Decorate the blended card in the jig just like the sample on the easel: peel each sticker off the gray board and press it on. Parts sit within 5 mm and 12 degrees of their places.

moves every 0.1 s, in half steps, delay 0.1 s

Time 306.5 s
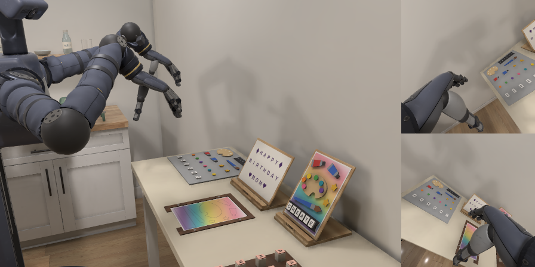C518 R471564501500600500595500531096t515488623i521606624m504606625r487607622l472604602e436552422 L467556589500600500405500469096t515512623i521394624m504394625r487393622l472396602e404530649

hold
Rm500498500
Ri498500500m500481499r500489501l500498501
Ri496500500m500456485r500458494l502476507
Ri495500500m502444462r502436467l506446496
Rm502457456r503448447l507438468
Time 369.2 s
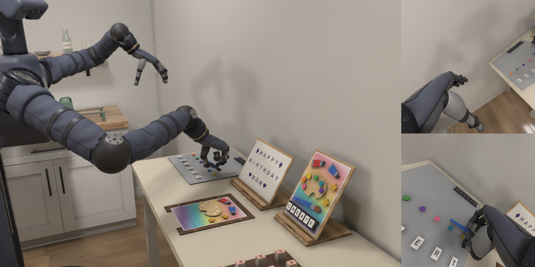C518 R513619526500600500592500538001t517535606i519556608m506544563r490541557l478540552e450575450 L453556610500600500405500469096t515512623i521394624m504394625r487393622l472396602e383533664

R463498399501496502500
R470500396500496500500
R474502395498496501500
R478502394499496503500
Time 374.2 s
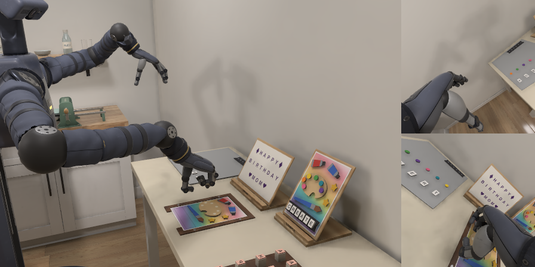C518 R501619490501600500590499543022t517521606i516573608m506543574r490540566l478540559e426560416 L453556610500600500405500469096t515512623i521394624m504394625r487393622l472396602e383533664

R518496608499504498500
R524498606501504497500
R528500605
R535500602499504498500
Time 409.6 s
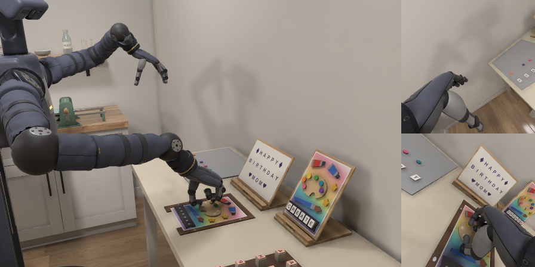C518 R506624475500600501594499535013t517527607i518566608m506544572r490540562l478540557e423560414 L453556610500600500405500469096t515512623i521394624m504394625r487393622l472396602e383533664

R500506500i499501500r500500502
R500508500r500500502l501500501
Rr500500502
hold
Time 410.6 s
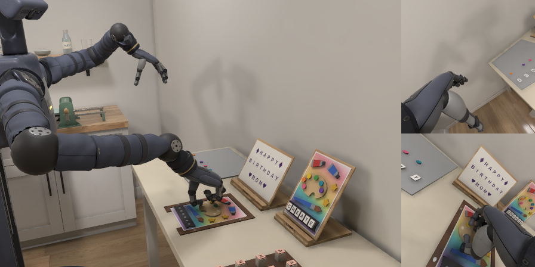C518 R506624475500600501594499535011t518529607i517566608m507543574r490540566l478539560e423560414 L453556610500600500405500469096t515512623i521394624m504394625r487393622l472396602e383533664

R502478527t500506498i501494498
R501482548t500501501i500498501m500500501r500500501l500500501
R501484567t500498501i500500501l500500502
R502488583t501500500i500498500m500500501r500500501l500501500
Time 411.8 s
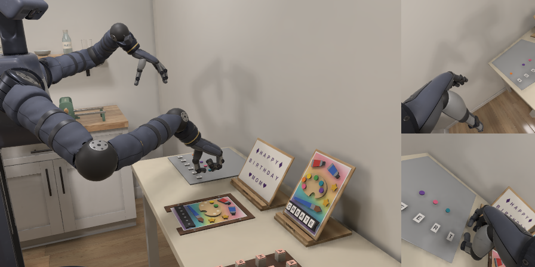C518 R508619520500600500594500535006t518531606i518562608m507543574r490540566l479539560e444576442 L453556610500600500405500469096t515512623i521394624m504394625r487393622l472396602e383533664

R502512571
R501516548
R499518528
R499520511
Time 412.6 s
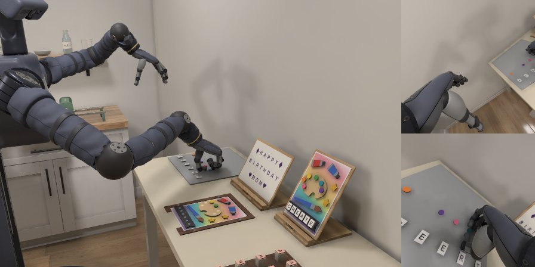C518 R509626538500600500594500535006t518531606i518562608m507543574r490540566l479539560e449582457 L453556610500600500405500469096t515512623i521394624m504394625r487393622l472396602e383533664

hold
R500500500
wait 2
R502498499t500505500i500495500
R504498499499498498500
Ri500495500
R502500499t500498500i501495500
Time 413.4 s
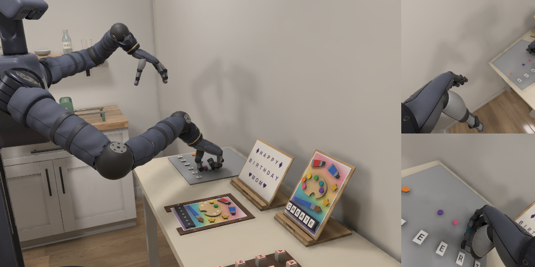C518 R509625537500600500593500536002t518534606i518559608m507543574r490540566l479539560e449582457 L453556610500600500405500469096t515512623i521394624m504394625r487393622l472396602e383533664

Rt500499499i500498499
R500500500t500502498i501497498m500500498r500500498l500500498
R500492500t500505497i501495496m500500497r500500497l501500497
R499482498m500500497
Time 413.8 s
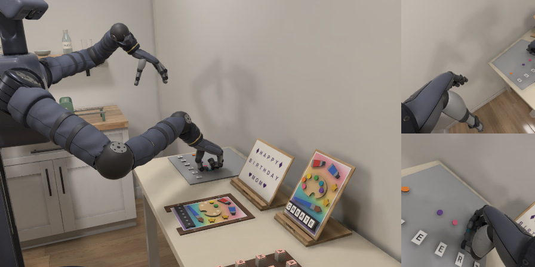C518 R509625537501600500593500536002t518533606i518557608m507543574r490540566l478539559e449582457 L453556610500600500405500469096t515512623i521394624m504394625r487393622l472396602e383533664

R500476487t501506498i501493497m500500497r500500497l501501497
R501476472m500500497r500500497e500480475
R504480448m500500497l501500498
R507482424t500507497m500500497r500500497l500500498
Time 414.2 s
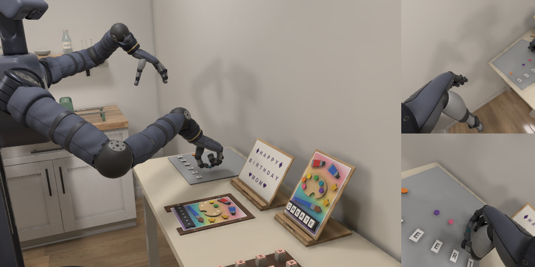C518 R509621535501600500593499536001t518534607i518557608m507543570r490540562l479540556e449579454 L453556610500600500405500469096t515512623i521394624m504394625r487393622l472396602e383533664

R506486403501502502500
R505490393m500500497r500501497l500500498
R506494391
R508496390m500500497r500501498l500501498
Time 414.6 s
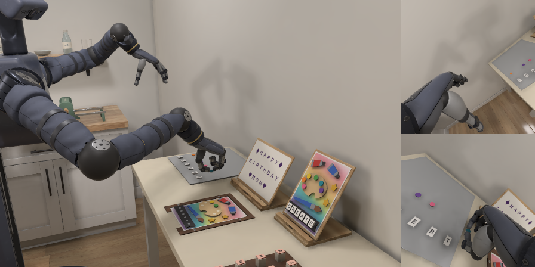C518 R511618515500600500594500535001t518534607i518557608m507543566r490540559l479540554e443575439 L453556610500600500405500469096t515512623i521394624m504394625r487393622l472396602e383533664

R508498390
R508500390
R508504390m500501499r500501499l500501499e456458443
R509506392500502500500e459458450
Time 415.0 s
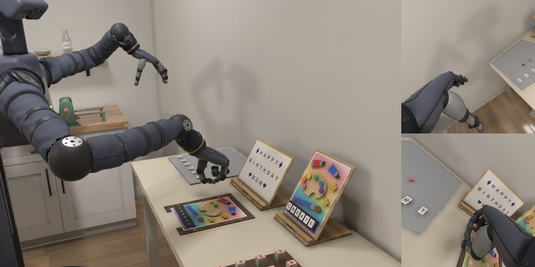C518 R512618492500600500594500535001t517534607i518557608m507543564r490541557l478541552e434568425 L453556610500600500405500469096t515512623i521394624m504394625r487393622l472396602e383533664

R506510403
R505514418t501507496m500501500r499502499
R505516444
R503518465
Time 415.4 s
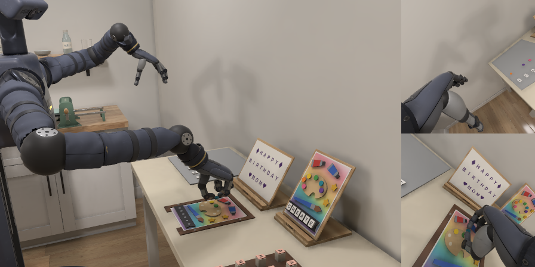C518 R513620471500600500594500535002t517534607i518557608m507545563r490542556l478541551e426560416 L453556610500600500405500469096t515512623i521394624m504394625r487393622l472396602e383533664

R501518485
R498518494
R498514501
R500508500
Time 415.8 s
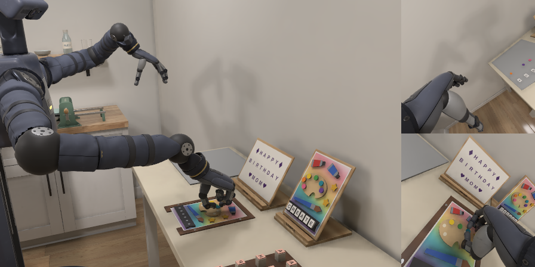C518 R513624466500600500594500535002t518534607i518557608m507545563r490543556l478541551e424560415 L453556610500600500405500469096t515512623i521394624m504394625r487393622l472396602e383533664

R500504500
hold
hold
hold
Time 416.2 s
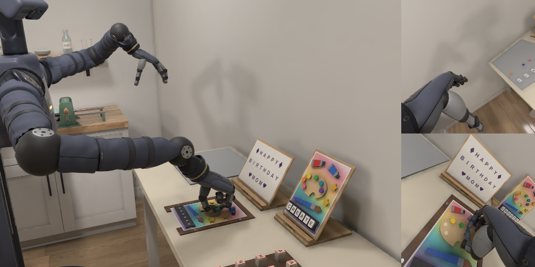C518 R513625466500600500594500535002t518534607i518557608m507545563r490543556l478541551e424561415 L453556610500600500405500469096t515512623i521394624m504394625r487393622l472396602e383533664

hold
Rt500503498i501497498
Rt499500500i500499500
R500494500t500498500i500502500
R497488499t500496501i499503500
R486488490t500495501i499506500m500500501
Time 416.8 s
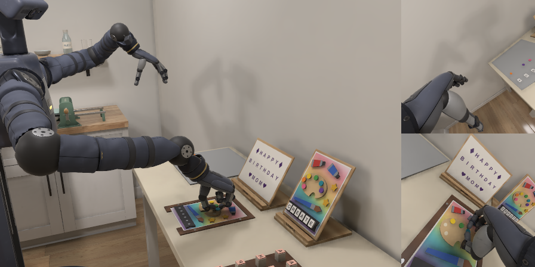C518 R513624466500600500594500535003t517533607i518558608m507545563r490543556l478541551e424561415 L453556610500600500405500469096t515512623i521394624m504394625r487393622l472396602e383533664

R475494481t500493501i499509499m500499505r500499502l500499501
R480502483t500496500m500498507r500498506l501498505
R494508494t500498499m500498508r500498504l501499504
R500508500m499500506r500498507l501499503
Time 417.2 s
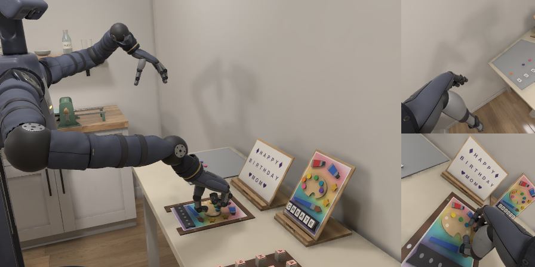C518 R510623464500600500594500535014t518526607i517567608m507543569r490541559l478540554e421557413 L453556610500600500405500469096t515512623i521394624m504394625r487393622l472396602e383533664

Rl501498503
R500502500m500501502r500499505
R498502501r500500502
R498504501m500500501r500500501l500500501
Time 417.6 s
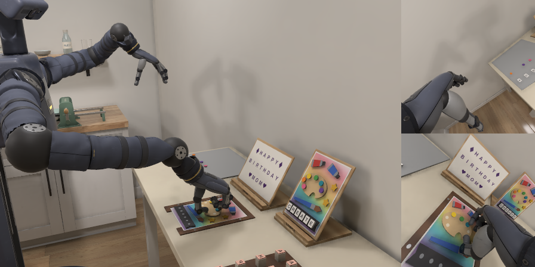C518 R510624464500600500594500535014t518526607i517567607m506544573r490540565l479538557e421558413 L453556610500600500405500469096t515512623i521394624m504394625r487393622l472396602e383533664

R500506500l500501501
hold
Ri500500501l500501501
hold
Ri500500502
Rt500504500i500497502
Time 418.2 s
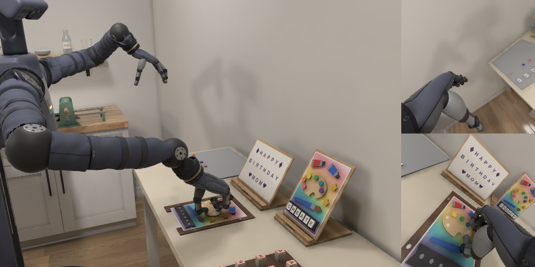C518 R510625464501600500594499535014t518526606i518567607m506544574r490540566l478539559e421558413 L453556610500600500405500469096t515512623i521394624m504394625r487393622l472396602e383533664

R498496501t500505500i500496501
R497488503t500502499i500499500
R498482513500498500500t500503498i500497498m500500498r500501499l501500499
R497480528500496500500t500505498i501495498m500500497r500500497l501500497
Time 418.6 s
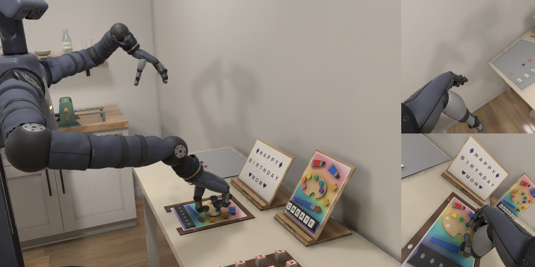C518 R510623464500600500594500535009t518530606i518564608m506544574r490540566l478539559e421557413 L453556610500600500405500469096t515512623i521394624m504394625r487393622l472396602e383533664

R492484553500492500500t500501501i500498501m500500501r500500501l500500501
R489486575500490500500t500499501i500500501m500500502r500500501l500500501
R487490590500488500500t500501500i500498500m500500501r500501500l500500501
R484492600500486500500t500499500i500501500m500500501r500500501l500500501
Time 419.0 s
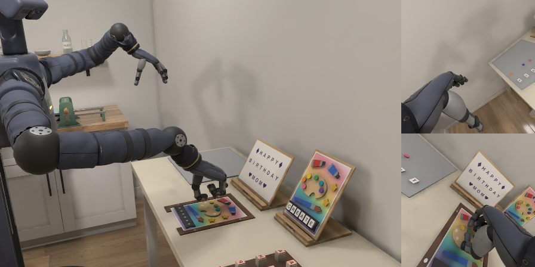C518 R508620477500600500592500540006t518532606i518562608m506543574r490540566l478539559e424560415 L453556610500600500405500469096t515512623i521394624m504394625r487393622l472396602e383533664

R484492604500486500500r500500501
R484494604500486500500t500499501e542530545
R484496606500486500500e543528549
R484498606500486500500
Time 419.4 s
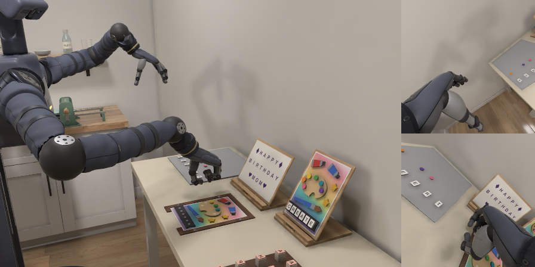C518 R505618499500600500587500550006t518532606i518563608m506543574r490540566l478539560e432567423 L453556610500600500405500469096t515512623i521394624m504394625r487393622l472396602e383533664

R484498606500486500500
R484500604500486500500
R484500604502486499500
R484502604502486499500
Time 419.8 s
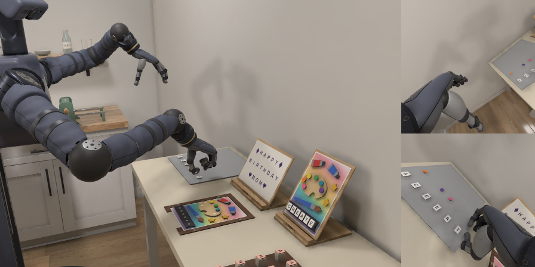C518 R502618522500600500581500558006t518532607i518563608m506543574r490540566l478539560e441574436 L453556610500600500405500469096t515512623i521394624m504394625r487393622l472396602e383533664

R484500604500486500500
R484500604500486500500e534514579
R484504604500486500500e531510580
R484504604500486500500
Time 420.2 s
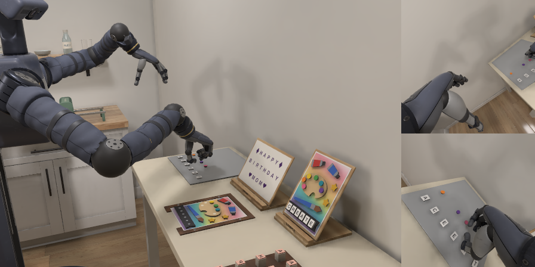C518 R499619544500600500575500567006t518532607i518563608m506543574r490540566l478539560e449578452 L453556610500600500405500469096t515512623i521394624m504394625r487393622l472396602e383533664

R484506604502486499500
R485508602502486499500
R486510591500488500500
R488510578500490500500
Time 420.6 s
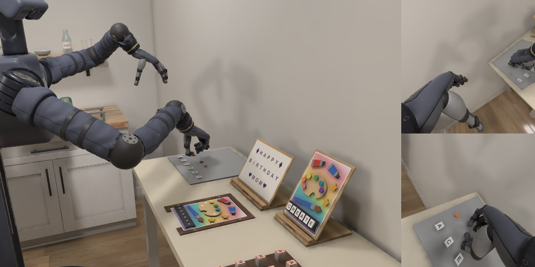C518 R496620566500600500567500574006t518532607i518563608m506543574r490540566l478539560e453581470 L453556610500600500405500469096t515512623i521394624m504394625r487393622l472396602e383533664

R491512556502492499500
R494514533502494499500
R498518513
R499520503
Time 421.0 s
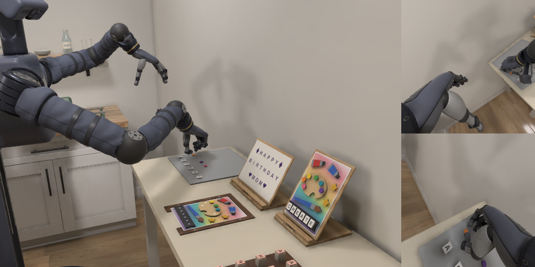C518 R494623577500600500563500578006t518532607i518563608m506543574r490540566l478539560e454582481 L453556610500600500405500469096t515512623i521394624m504394625r487393622l472396602e383533664

R500514500
hold
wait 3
R499500498t500505500i500495500
R499500498497498499500
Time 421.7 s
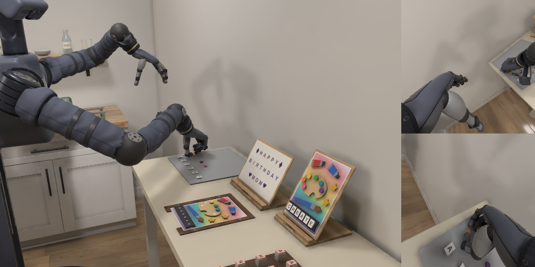C518 R494625577500600500563500577006t518532607i518563608m506543574r490540566l478539560e453583482 L453556610500600500405500469096t515512623i521394624m504394625r487393622l472396602e383533664

Ri500495500
Rt500498500i501495500
Ri500499499
Rt500500498i500497498m500500499r500500499l501500499
R499492498t501504497i501496497m500500497r500500497l501500497
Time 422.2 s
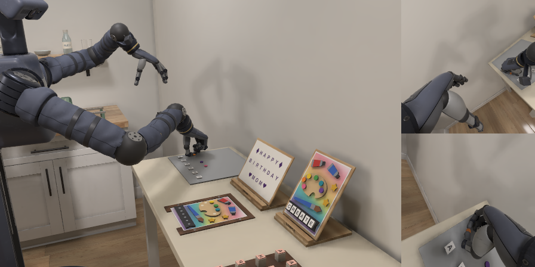C518 R494625577500600499563500578001t518534607i519557608m506543574r490540566l478539560e454583482 L453556610500600500405500469096t515512623i521394624m504394625r487393622l472396602e383533664

R501482496
R502478487m500500497r500500497
R504480473t500502499i500497499m500500497r500500497l501501497
R507482451m500500497e503486453
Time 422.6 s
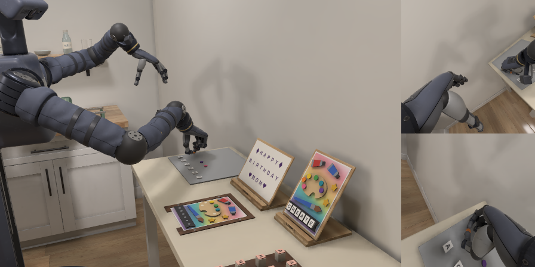C518 R494623576500600499563500578001t518534606i519557607m506543571r490540563l479539557e454582481 L453556610500600500405500469096t515512623i521394624m504394625r487393622l472396602e383533664

R509484432m500500497r500501497l500501498
R509486413
R510490402m500501498l500501499
R513492399501502502500r500501499
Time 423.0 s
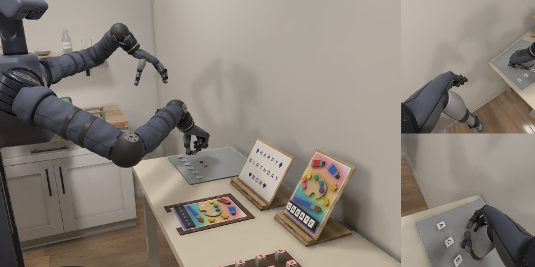C518 R496619562501600499563500578001t518534606i518557608m506543568r490541560l479540554e454580468 L453556610500600500405500469096t515512623i521394624m504394625r487393622l472396602e383533664

R513494399
R513496399
R511498400500500500500
R511498400e468472422
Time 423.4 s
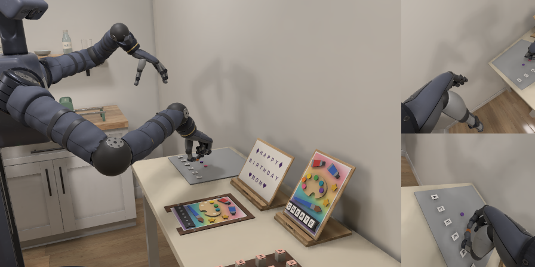C518 R498618540500600500563500577002t518534606i518557608m506544567r490542559l479541554e448577449 L453556610500600500405500469096t515512623i521394624m504394625r487393622l472396602e383533664

R511500400
R513500399
R513500399
R513502399
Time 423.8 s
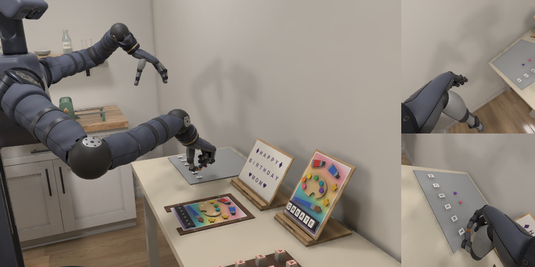C518 R501618519500600500563500577002t518534606i518557608m506544567r490542559l479541554e441571434 L453556610500600500405500469096t515512623i521394624m504394625r487393622l472396602e383533664

R513504399498502501500
R511506400
R512508401
R511510412
